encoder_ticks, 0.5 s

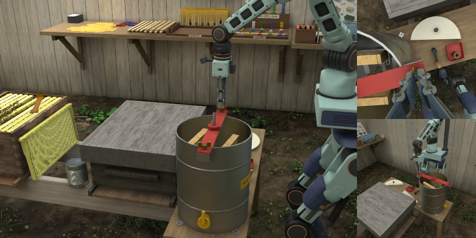R joints -55 34 -53 112 35 52 165, 464 97 403, 0 0 -100, -3 -100 0, 7. Torso joints 374. Base. Camera 232 1605 1000, 24 -88 -40, -97 -25 -2
1428,2433,1441,3317,2441,2644,3928,7,374,0,0,2048

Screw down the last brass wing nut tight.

1426,2436,1436,3316,2439,2645,3937,34,374,0,0,2048
